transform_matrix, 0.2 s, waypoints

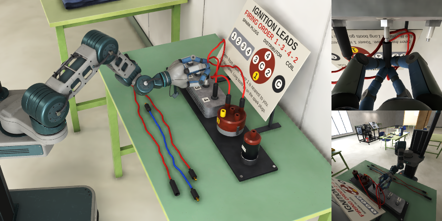R 748 206 161, 95 32 7, -27 66 71, 12, tips 0 -17 154, 24 0 157, 0 13 160, -8 0 154. Base. Camera 477 -1246 1204, 6 75 -65, 100 -8 0
matrix: -0.182 -0.270 0.946 0.748 0.684 0.656 0.319 0.206 -0.706 0.705 0.065 0.161; gripper: 0.012; thumb: 0.000 -0.017 0.154; index: 0.024 0.000 0.157; middle: 0.000 0.013 0.160; ring: -0.008 0.000 0.154
base: 0.000 0.000 0.000

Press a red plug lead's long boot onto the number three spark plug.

matrix: -0.185 -0.264 0.947 0.748 0.677 0.664 0.318 0.206 -0.712 0.699 0.056 0.141; gripper: 0.000; thumb: 0.000 -0.001 0.145; index: -0.009 0.000 0.137; middle: 0.000 -0.024 0.131; ring: 0.021 0.000 0.133
base: 0.000 0.000 -0.001
